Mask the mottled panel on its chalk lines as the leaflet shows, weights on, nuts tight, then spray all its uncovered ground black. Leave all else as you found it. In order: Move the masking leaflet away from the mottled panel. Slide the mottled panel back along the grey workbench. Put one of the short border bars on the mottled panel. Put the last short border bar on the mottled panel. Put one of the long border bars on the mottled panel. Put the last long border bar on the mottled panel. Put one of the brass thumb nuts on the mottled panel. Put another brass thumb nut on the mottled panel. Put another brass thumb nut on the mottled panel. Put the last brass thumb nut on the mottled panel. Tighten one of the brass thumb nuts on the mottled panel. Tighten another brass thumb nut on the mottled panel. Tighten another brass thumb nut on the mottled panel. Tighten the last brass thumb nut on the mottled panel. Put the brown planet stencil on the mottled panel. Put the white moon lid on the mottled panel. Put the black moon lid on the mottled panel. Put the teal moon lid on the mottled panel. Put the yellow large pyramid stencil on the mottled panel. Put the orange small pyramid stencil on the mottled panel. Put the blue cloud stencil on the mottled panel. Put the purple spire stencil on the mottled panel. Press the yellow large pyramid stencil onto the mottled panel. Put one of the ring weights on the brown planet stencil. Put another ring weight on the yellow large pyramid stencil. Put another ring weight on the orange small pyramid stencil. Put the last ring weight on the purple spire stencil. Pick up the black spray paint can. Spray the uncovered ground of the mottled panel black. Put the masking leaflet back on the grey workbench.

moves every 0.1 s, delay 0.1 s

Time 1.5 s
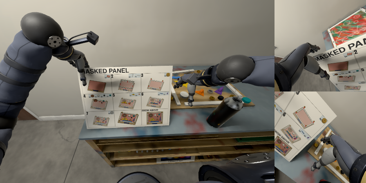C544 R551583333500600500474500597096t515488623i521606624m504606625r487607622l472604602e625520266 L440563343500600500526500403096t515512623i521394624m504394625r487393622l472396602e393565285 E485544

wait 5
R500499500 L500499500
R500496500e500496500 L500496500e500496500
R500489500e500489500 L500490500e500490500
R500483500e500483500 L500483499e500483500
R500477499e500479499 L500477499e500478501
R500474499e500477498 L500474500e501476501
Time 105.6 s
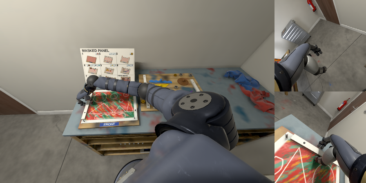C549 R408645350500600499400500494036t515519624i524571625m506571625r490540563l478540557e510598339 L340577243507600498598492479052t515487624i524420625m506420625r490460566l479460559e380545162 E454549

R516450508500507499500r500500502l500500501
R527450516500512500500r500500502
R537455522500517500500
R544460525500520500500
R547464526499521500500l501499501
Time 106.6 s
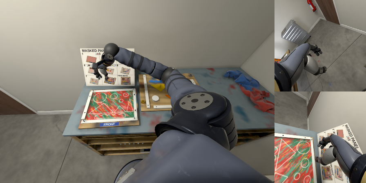C549 R446602371499600500414500551035t515521624i524572625m506572625r490540566l479539560e542583351 L340577243507600498598492479052t515487624i524420625m506420625r490460566l479460559e380545162 E454549

R556477524499525500500e540479498
R557481522499525500500e542478495
R559484520500525499500e541476492
R560487518500526499500e541474489
R561489517500527499500
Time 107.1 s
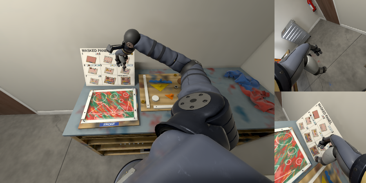C549 R476590384499600500446500584035t515521624i524572625m506572625r490540566l479539560e564571349 L340577243507600498598492479052t515487624i524420625m506420625r490460566l479460559e380545162 E454549

R562492516499527499500
R562495514499527500500
R562497513500527499500
R563499511500526499500
R563503510500526500500
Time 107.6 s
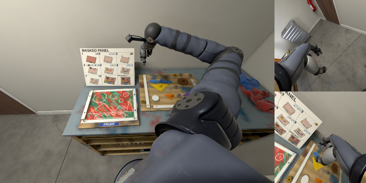C549 R510586392499600500495500600035t515521624i524572625m506572625r490540566l479539560e587550338 L340577243507600498598493479052t515487624i524420625m506420625r490460566l479460559e379545162 E454549

R563506508500527500500e517459472
R563509506500527499500e513472476
R563511506500526499500
R563515504500526499500
R561518502500526499500
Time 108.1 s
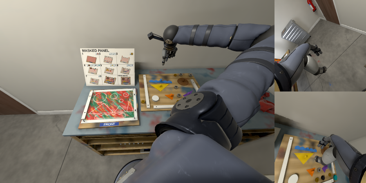C549 R545590397499600500544500590035t515521624i524572625m506572625r490540566l479539560e597528323 L340577243507600498598492479052t515487624i524420625m506420625r490460566l479460559e380545162 E454549

R560521499500525499500
R559523497500524500500
R558526495500523500500
R556529494500523499500
R555532493499522499500
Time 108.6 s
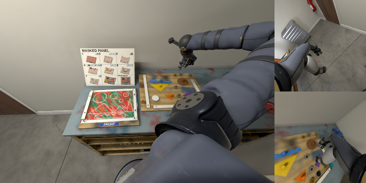C549 R578602396499600500580501560035t515521624i524572625m506572625r490540566l479539560e599523318 L340577243507600498598492479052t515487624i524420625m506420625r490460566l479460559e380545162 E454549

R554533493499522500500
R553534492500522500500
R551536492500521499500
R546539493500518499500
R539539494500515499500
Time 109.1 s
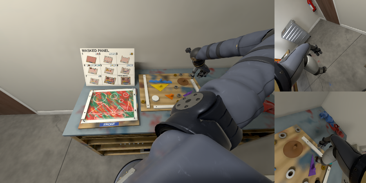C549 R608621392499600500598501522035t515521624i524572625m506572625r490540566l479539560e598528321 L340577243507600498598492479052t515487624i524420625m506420625r490460566l479460559e380545162 E454549

R525533496500510499500
R512525498500505499500
R504513499
hold
R499499499500500500500
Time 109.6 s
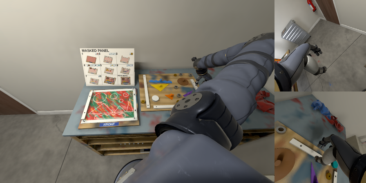C549 R620637390500600500600500506035t515521624i524572625m506572625r490540566l479539560e596536327 L340577243507600498598493479052t515487624i524420625m506420625r490460566l479460559e380545162 E454549

hold
hold
hold
hold
R500501500
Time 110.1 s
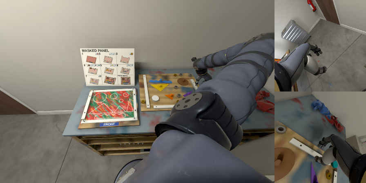C549 R620637390500600500600500505035t515521624i524572625m506572625r490540566l479539560e596536327 L340577243507600498598493479052t515487624i524420625m506420625r490460566l479460559e380545162 E454549

R501509500
R501517499500501500500
R502521499
R501521500t500503500i500498500m500498500
R500517500501500500500t500504500i499497500r500500499l500500499
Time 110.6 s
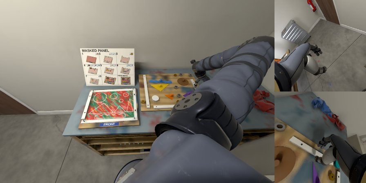C549 R621643390500600500600500505035t515521624i524572625m506572625r490540566l479539560e595540330 L340577243507600498598493479052t515487624i524420625m506420625r490460566l479460559e380545162 E454549

R500512499t500502500i500498500m500498500r499500500l500501500
R500506499t500503500i500498500m500498500
Rt500500501i501500500m500499500
Ri500501500
R500500500t500503500i500495500m500496500r501500500l500499500
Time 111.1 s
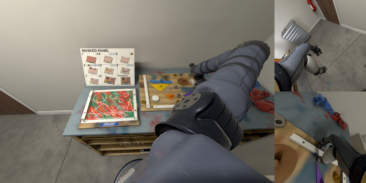C549 R621649390500600500600500505028t515525624i524569625m506569625r489540566l479540560e593543332 L340577243507600498598493479052t515487624i524420625m506420625r490460566l479460559e380545162 E454549

Rt500507499
Ri500494500m500495500
Rt500505500i500494500m500495500
Rt500499500i500499500m500495500
Rt500502499i499498499m500499499
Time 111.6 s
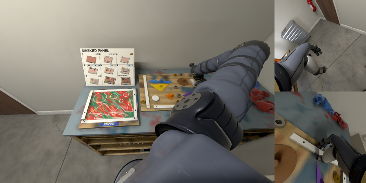C549 R621649390500600500600500505019t515529624i524564626m506564625r490540566l478539560e593543332 L340577243507600498598493479052t515487624i524420625m506420625r490460566l479460559e380545162 E454549

Rt501508498i499497499m500499499r500500498l501501498
Rt501512497i499495499m500498499r500500497
Rm500497499l501501497
Ri499494498m500495498r500500497
Rr500500497l500500498
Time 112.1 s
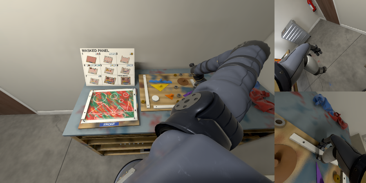C549 R621649390500600500600500505018t515530624i524563626m506564625r491540564l479540557e593543332 L340577243507600498598493479052t515487624i524420625m506420625r490460566l479460559e380545162 E454549

Rl500500498
Rr500500497l500500498
hold
Rr499500497l500501498
hold
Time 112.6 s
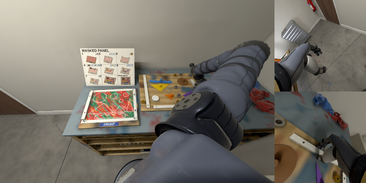C549 R621649390500600500600500505018t515530624i524563625m506563625r491540560l479540554e593543332 L340577243507600498598493479052t515487624i524420625m506420625r490460566l479460559e380545162 E454549

hold
Rr500501498l500501498
hold
R500492500
R500481500r500502499
